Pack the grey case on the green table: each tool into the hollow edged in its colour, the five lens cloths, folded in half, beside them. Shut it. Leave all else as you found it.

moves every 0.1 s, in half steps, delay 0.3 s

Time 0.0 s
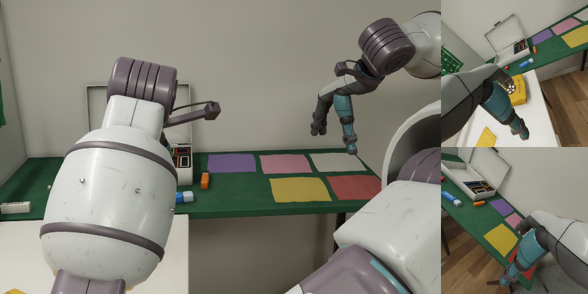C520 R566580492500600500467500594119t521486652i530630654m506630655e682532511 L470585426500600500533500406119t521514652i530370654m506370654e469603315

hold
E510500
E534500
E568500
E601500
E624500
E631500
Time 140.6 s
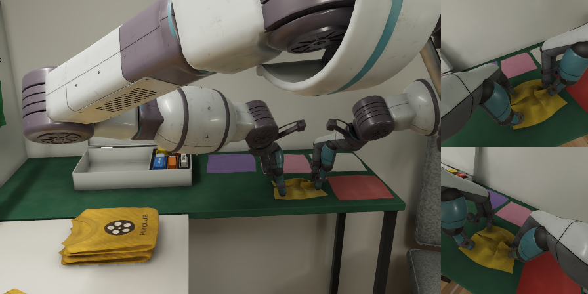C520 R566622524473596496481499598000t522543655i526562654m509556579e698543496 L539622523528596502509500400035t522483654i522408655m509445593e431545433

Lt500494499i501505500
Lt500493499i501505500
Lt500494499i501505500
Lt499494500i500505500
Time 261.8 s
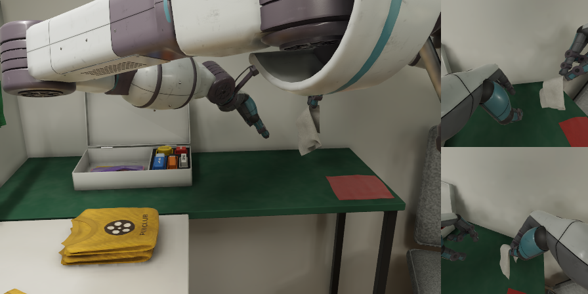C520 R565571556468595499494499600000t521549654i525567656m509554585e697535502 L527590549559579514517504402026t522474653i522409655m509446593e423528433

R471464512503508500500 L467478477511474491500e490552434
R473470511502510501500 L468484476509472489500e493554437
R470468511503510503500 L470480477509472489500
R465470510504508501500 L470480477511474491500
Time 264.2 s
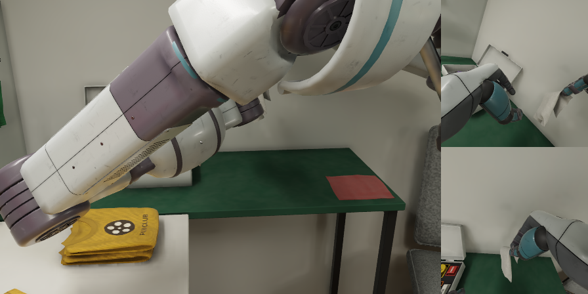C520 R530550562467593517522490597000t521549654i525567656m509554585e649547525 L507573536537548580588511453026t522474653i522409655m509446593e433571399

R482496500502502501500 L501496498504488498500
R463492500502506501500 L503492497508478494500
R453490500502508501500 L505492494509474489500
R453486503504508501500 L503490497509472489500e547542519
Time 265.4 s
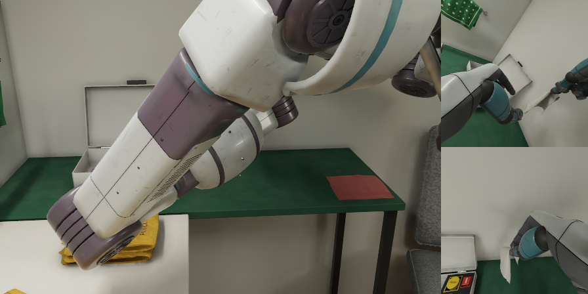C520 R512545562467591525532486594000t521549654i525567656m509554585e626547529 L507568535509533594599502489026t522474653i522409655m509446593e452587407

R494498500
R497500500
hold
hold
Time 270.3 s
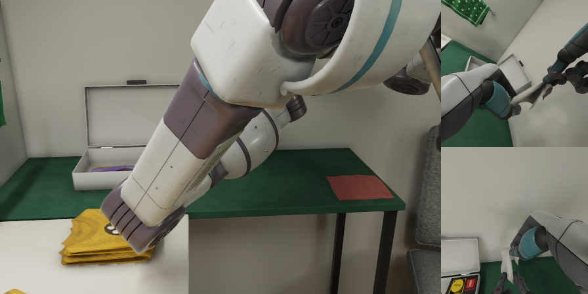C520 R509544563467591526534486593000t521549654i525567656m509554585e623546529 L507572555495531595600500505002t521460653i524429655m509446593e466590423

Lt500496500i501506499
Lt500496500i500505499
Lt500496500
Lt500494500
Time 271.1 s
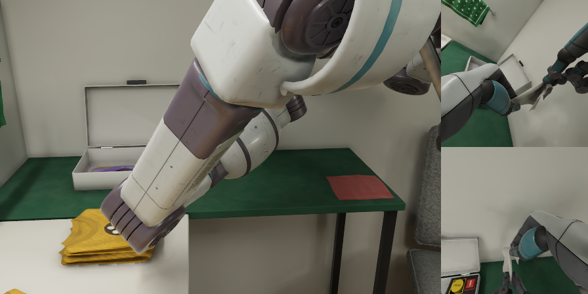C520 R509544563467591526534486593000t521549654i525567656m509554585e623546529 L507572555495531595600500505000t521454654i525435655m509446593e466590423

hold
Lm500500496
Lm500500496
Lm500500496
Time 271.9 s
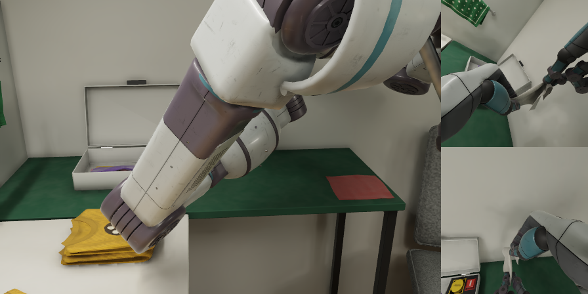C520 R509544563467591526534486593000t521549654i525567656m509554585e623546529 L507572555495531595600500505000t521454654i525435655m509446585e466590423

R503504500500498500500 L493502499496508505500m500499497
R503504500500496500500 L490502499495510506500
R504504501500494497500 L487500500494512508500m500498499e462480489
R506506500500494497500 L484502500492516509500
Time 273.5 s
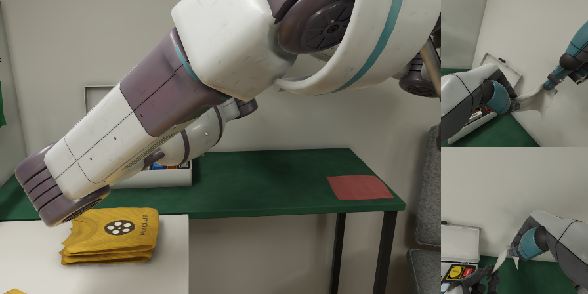C520 R512552562466592520517485597000t521549654i525567656m509554585e634548528 L497574554525553581588523458000t521454654i525435655m509444578e435568411

R504520498500492497500 L482502503488524514500
R504522498501490498500 L482502503488524514500e461444493
R503520497500490500500 L482502503488524514500e463442498
R500520497498492499500 L482500503488524514500e467442499
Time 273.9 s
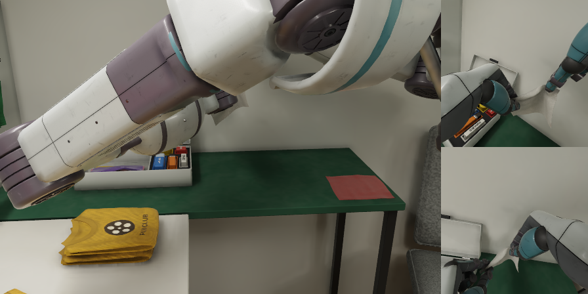C520 R512555561467593518511485598000t521549654i525567656m509554585e637549527 L493575555532563571576528441000t521454654i525435655m509444578e427559409

R501520498498492499500 L485502503488524514500e472444500
R501520498500492497500 L483500504488524514500e473442501
R503524497500492497500 L486504504488524514500e475444505
R498524496500492500500 L486502504488524514500e476442506
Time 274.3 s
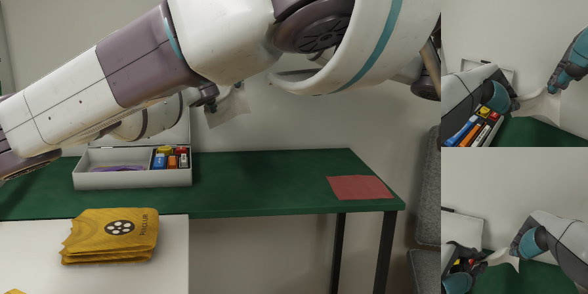C520 R513560560467593515504485599000t521549654i525567656m509554585e640550525 L490576555536573559560530426000t521454654i525435655m509444578e420547409

R498526496500492500500 L486504504488524514500e478440510
R498524496500490500500 L486500504488524514500
R498526496500490497500e514500496 L485504503488524514500
R498524496500492497500e513498497 L486502504488524514500
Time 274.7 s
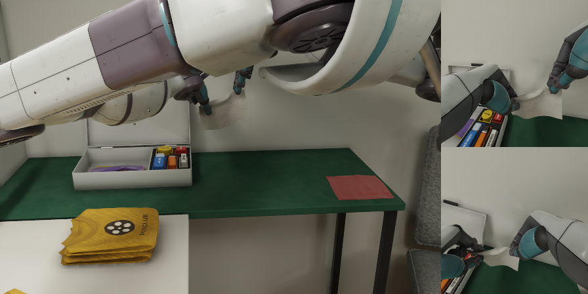C520 R513564559467593514499485599000t521549654i525567656m509554585e642551524 L487577555537579548546529416000t521454654i525435655m509444578e416536410

R497524497500492500500 L488504505488524514500
R498530496498492499500 L489506504488524514500
R498528496498492499500 L488504505488524514500
R495528496500492497500 L488502505488524514500
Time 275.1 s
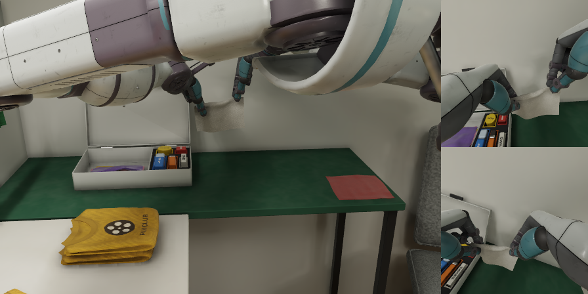C520 R512571558467594511491486599000t521549654i525567656m509554585e645551523 L484578555536587533526525407000t520454654i525435655m509444578e413523414

R494528495501490498500 L491504505488524514500
R494526495500492500500 L492504504490520512500
R497520497500494500500 L493504505491518511500e507448529
R497518497500494500500 L495504503492514509500e508456525
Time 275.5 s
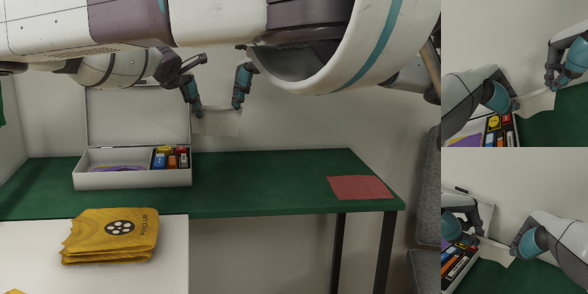C520 R511576557468594509485486598000t521549654i525567656m509554585e646553522 L482579556531593521507519402000t520454654i525435655m509444578e413510419

R497516497 L495502503494512508500
R497512497500498500500 L497500500496510505500
R498510499498498499500 L497502500497506503500
hold
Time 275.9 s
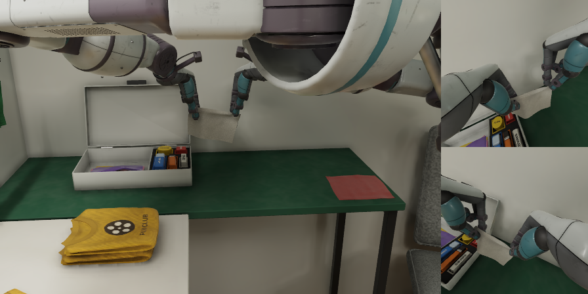C520 R511580557468594508482486597000t521549654i525567656m509554585e647554521 L481580556527595513496515401000t520454654i525435655m509444578e414502424

R500498500 L500500500
hold
hold
hold
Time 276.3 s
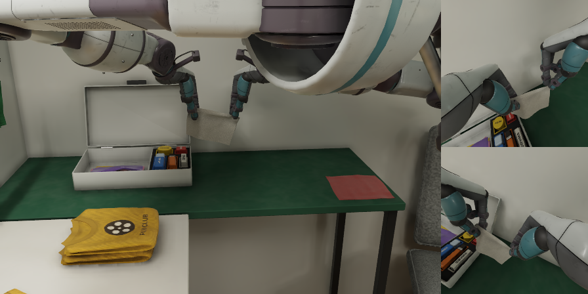C520 R510581557469595507481486597000t521549654i525566656m509554585e647555521 L480580556527596512495514401000t520454654i525435655m509444578e415500425

hold
hold
hold
hold
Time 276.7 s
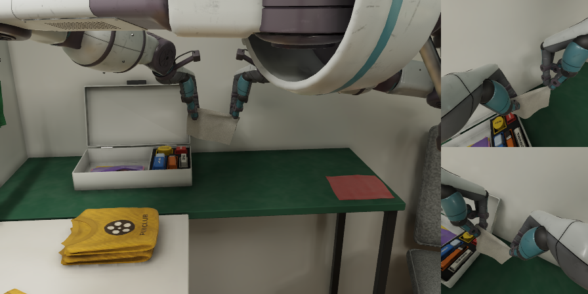C520 R510581557469595507481486597000t521549654i525566656m509554585e647555521 L481580556527596512495514401000t520454654i525435655m509444578e415500425

R493500499501500498500 L493500499
R483500499 L480500499
R467502499503500500500e467502509 L467502499502500501500
R457504498504500498500e458502509 L457502498504500501500
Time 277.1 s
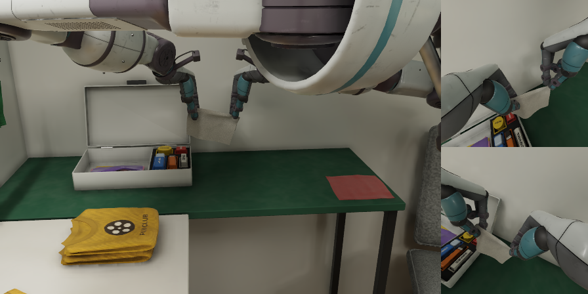C520 R510581557469595507481486597000t521549654i525566656m509554585e647555521 L480580556527596512495514401000t520454654i525435655m509444578e415500425

R446504496505500497500e443506509 L447504497504500501500
R437500497505500497500e431508507 L436502498506500502500
R430504496505502497500e427508506 L432504497506500502500
R427504496507502498500e424506504 L430504496506500502500
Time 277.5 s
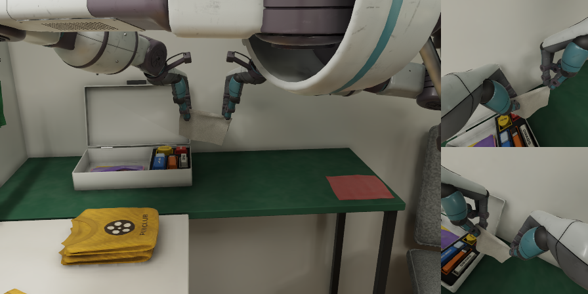C520 R502581556470595510481484597000t521549654i525566656m509554585e638555523 L472580556526596514495516401000t520454654i525435655m509444578e413500422

R427502496507500498500e424504504 L427502496506498502500
R427502496507500498500e425504502 L427504496505498504500
R427502496507500498500e425502499 L429504498506500502500
R427500496507502498500e424498497 L429500498506500502500
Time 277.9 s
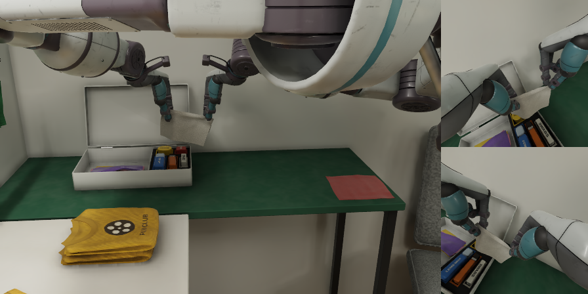C520 R485582556472595514481480596000t521549654i525566656m509554585e622557524 L456581555524595519495520402000t520454654i525435655m509444578e411500416

R427502496508502496500 L427502496506500502500
R429504495508500496500t501508498i501493498 L430504496506498502500
R429504495507500498500t501509497i501492497m500501499 L427506496506498502500
R427502496507500498500t501510497i501491497m500501498e427492491 L429502498506500502500e495522481
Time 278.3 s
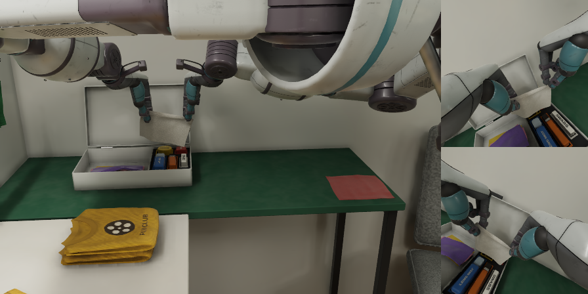C520 R472582555474595518481476595000t521549654i525566656m509554585e606556523 L443581555522595522494524403000t520454654i525435655m509444578e409504411

R429504498507502498500t501511497i501490497m500501497e427488491 L429504498506500502500e497524482
R430506499507502498500i502489497m500500497e428488486 L429506498507498504500
R430516499507500498500t502512496m500500497e432494482 L431514502
R432520503506500500500i502489496e436496480 L434520504506500502500
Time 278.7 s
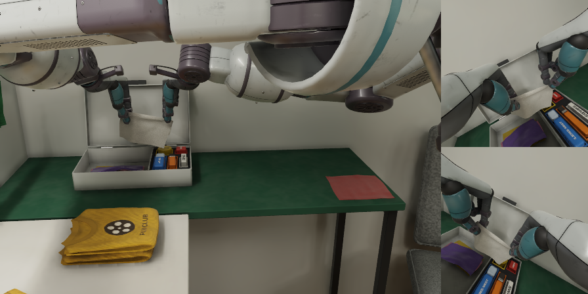C520 R456583555477594523481472594000t520551654i525566655m509555582e591555521 L426582554521594526494528404000t520454654i525435655m509444578e408509406

R441532508506500500500m500501498e446502478 L441534508506500502500
R451540511507500501500e456506478 L448542512506500502500
R463540510t502510497e467506480 L460540513504500501500
R473538511e474506484 L470536511
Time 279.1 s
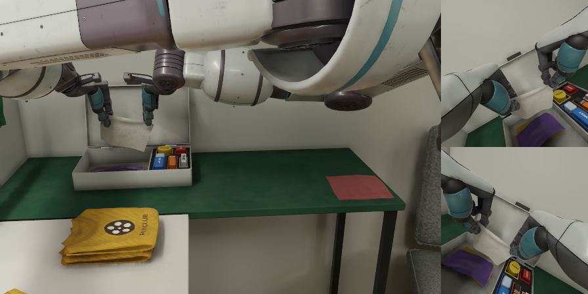C520 R444587555478594526481469593000t520551653i525566655m509555580e577554517 L414587555519594530494531405000t520454654i525435655m509444578e409517405

R481528507502500501500 L479526509504498501500
R489522507 L486520504
R495510503502500501500t502509498i502489497 L492510501
Rt501506499i501492498m500499501
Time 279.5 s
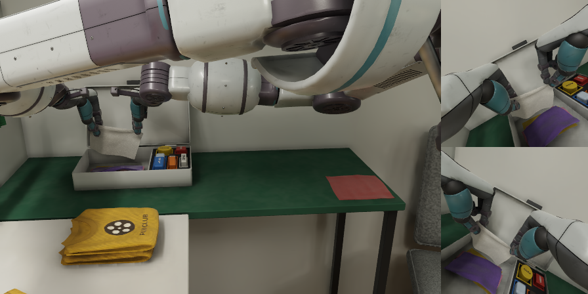C520 R437595558478593529481467592000t520552653i525567656m509556579e571555514 L407594558519593532494534406000t520454654i525435655m509444578e412525408

Rt502505499i501493498m500499503
Rt501505498m500499504
Ri501493498m500499504
Rt502507498
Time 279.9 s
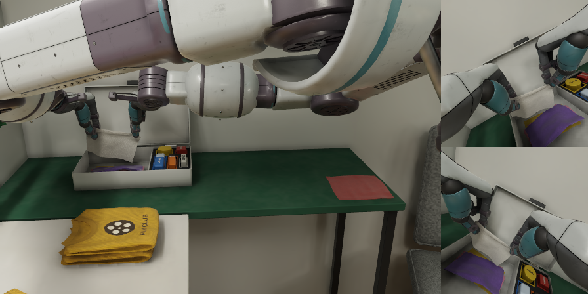C520 R436596558477593529481466592000t520551654i525565655m509555581e570555513 L406595558519593533495534406000t520454654i525435655m509444578e412527408

R498500499t502509498i501494498m500500501
Ri501493498
Rt501502499i499500500m500500502
Ri500498499m500500505
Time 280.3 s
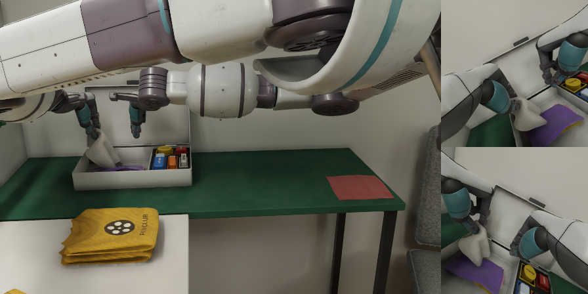C520 R436596558477593529481466592000t520550654i525565655m509554584e570556513 L406595558519593533495534406000t520454654i525435655m509444578e412527408

Ri500499499m500500506
Rt502504499i501496499m500500505
Rt502505499i501495499m500500502
Rm500500499
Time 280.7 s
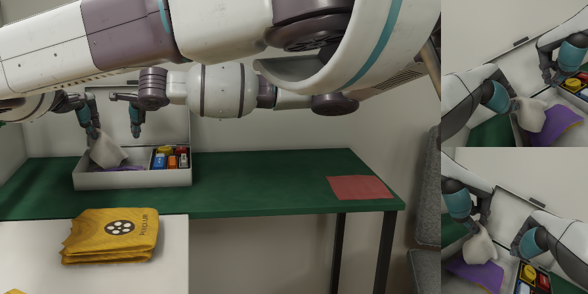C520 R436596558477593529481466592000t520550654i525567655m509554589e570556513 L406595558519593533495534406000t520454654i525435655m509444578e412527408

Rt501503499i500496499
Rt501502499i500499499m499500500
Rt501501499m500500502
Rm500500503
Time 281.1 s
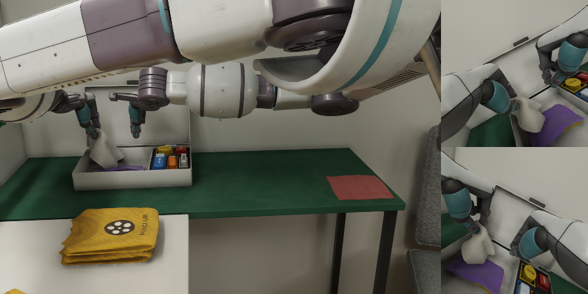C520 R436596558477593529481466592000t520550654i525566655m509554589e570556513 L406595558519593533495534406000t520454654i525435655m509444578e412527408

Ri500502500
hold
Rm500500501
hold
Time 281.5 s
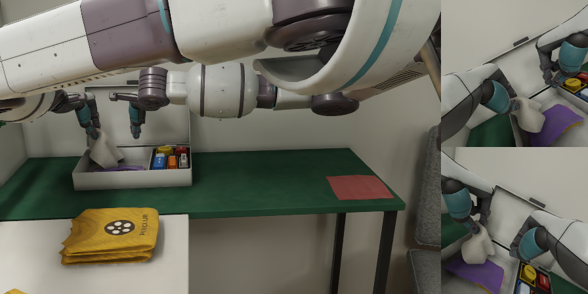C520 R436596558477593529481466592000t520547654i526563655m509554592e570556513 L406595558519593533495534406000t520454654i525435655m509444578e412527408

hold
Rt501503499
hold
hold
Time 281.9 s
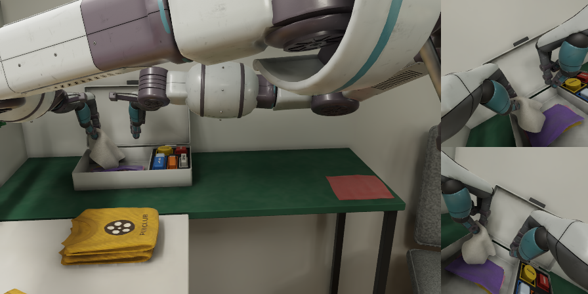C520 R436596558477593529481466592000t520547654i526563655m509554593e570556513 L406595558519593533495534406000t520454654i525435655m509444578e412527408

hold
hold
hold
hold
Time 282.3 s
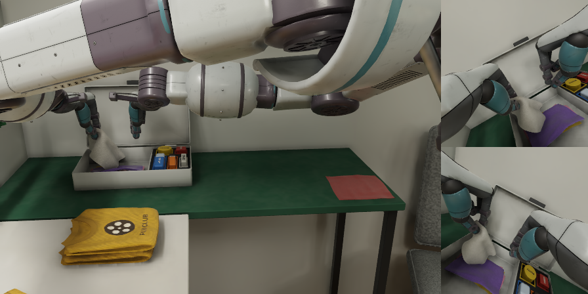C520 R436596558477593529481466592000t520547654i526563655m509554593e570556513 L406595558519593533495534406000t520454654i525435655m509444578e412527408

hold
hold
hold
hold
Ri500503501
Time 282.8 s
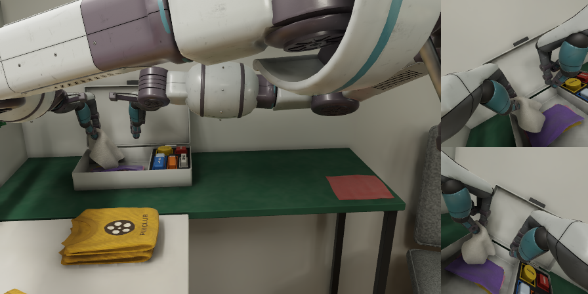C520 R436596558477593529481466592000t520547654i526563655m509554593e570556513 L406595558519593533495534406000t520454654i525435655m509444578e412527408

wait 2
Rt501504498i501499499m500500498
Rt501508498i501494498m500500496
Rt501508497i501493497
Rt501503499i500502500m500500496
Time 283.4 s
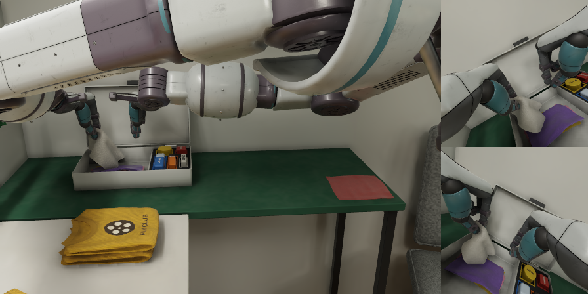C520 R436596558477593529481466592000t520549653i526566655m509554592e570556513 L406595558519593533495534406000t520454654i525435655m509444578e412527408

Rt501502499m500500498
Rm500500501
hold
hold
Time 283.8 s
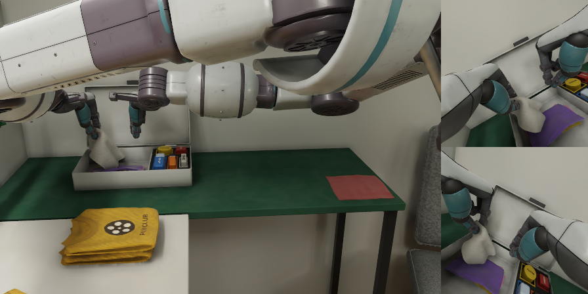C520 R436596558477593529481466592000t520547653i527563655m509554589e570556513 L406595558519593533495534406000t520454654i525435655m509444578e412527408

hold
hold
hold
Rm500500499
hold
hold
Rt500503499
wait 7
Ri500503501
hold
Ri500503500
Rt501503499i501501500m500500499
Rt500499499i500504500
